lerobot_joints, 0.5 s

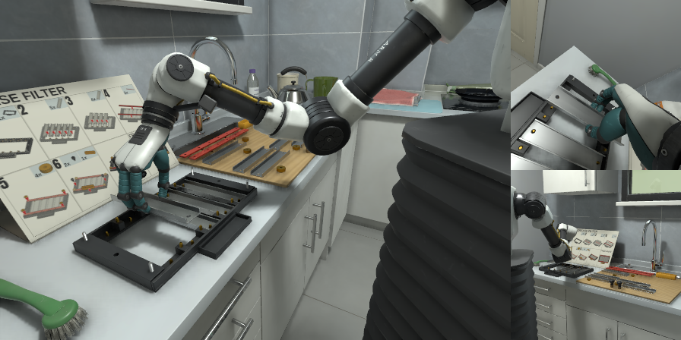R joints 30 20 91 46 -90 -39, 546 -279 85, 0 0 -100, 70 72 0, 33, tips 15 23 125, 23 70 125, 6 70 125, -10 43 56, -22 42 51. Torso joints 356. Base. Camera 481 221 359, -24 -87 -43, -96 28 -2
{"j1.pos": 29.5, "j2.pos": 20.4, "j3.pos": 90.5, "j4.pos": 46.0, "j5.pos": -90.2, "j6.pos": -39.2, "grip.pos": 34, "thumb_x.pos": 14.7, "thumb_y.pos": 22.5, "thumb_z.pos": 124.6, "index_x.pos": 23.3, "index_y.pos": 70.1, "index_z.pos": 125.4, "middle_x.pos": 6.4, "middle_y.pos": 70.4, "middle_z.pos": 125.4, "ring_x.pos": -10.1, "ring_y.pos": 43.4, "ring_z.pos": 55.7, "little_x.pos": -21.8, "little_y.pos": 41.6, "little_z.pos": 50.9, "t1.pos": 356.4, "forward.pos": 0.0, "left.pos": 0.0, "turn_left.pos": 0.0}

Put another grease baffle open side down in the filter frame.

{"j1.pos": 27.7, "j2.pos": 19.5, "j3.pos": 83.9, "j4.pos": 45.4, "j5.pos": -84.3, "j6.pos": -44.4, "grip.pos": 19, "thumb_x.pos": 17.0, "thumb_y.pos": 41.1, "thumb_z.pos": 120.5, "index_x.pos": 22.1, "index_y.pos": 59.6, "index_z.pos": 122.7, "middle_x.pos": 6.4, "middle_y.pos": 60.8, "middle_z.pos": 122.7, "ring_x.pos": -10.2, "ring_y.pos": 43.7, "ring_z.pos": 55.5, "little_x.pos": -21.4, "little_y.pos": 41.6, "little_z.pos": 50.9, "t1.pos": 356.4, "forward.pos": 0.0, "left.pos": 0.0, "turn_left.pos": 0.0}
